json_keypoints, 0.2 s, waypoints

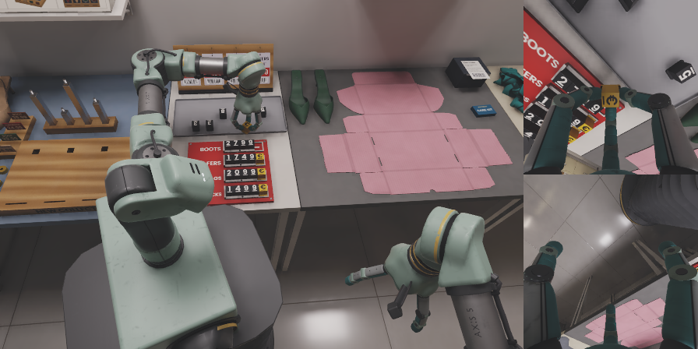R 412 -184 255, 0 0 -100, 0 100 0, 142, tips 0 -82 147, 71 41 147, -71 41 147. L 367 482 74, -2 0 -100, 51 86 -1, 24, tips 0 21 147, 19 -12 146, -14 -8 146. Base. Camera 76 -242 915, 25 50 -83, 92 -39 4
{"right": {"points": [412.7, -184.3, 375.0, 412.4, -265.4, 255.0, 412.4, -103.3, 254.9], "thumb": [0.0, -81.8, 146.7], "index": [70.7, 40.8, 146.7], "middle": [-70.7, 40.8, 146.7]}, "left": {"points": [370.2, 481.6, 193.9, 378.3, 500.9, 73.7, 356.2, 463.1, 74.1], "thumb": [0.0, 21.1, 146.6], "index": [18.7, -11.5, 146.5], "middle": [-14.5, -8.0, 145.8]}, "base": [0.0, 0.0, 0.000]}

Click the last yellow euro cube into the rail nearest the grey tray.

{"right": {"points": [412.5, -184.5, 374.9, 412.3, -265.5, 254.8, 412.3, -103.4, 254.9]}, "left": {"points": [387.1, 434.9, 193.3, 383.5, 450.1, 73.5, 384.1, 421.3, 73.3], "thumb": [0.0, 15.1, 143.6], "index": [11.6, -6.3, 143.2], "middle": [-8.5, -6.0, 142.8]}, "base": [-0.1, 0.2, -0.001]}
